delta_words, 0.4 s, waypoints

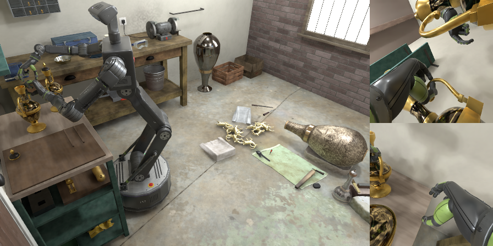R -1078 767 1617, 6 94 -33, -77 -17 -62, 65, tips 15 7 124, 24 86 125, 6 87 125, -10 40 67, -21 39 60. L -997 726 1407, -98 -1 -20, 12 78 -61, 0, tips 19 -34 107, 19 -53 108, 7 -43 66, -10 -40 59, -21 -40 53. Base. Camera 1785, 0 58 82, 100 0 0

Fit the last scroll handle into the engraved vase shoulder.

R right 0 open 1t500500500i500500500r500500500l500500500 L left 1 down 14 near 1 tipaway 0t501480486i505520484m500499497r500498497l500499498 B500500500
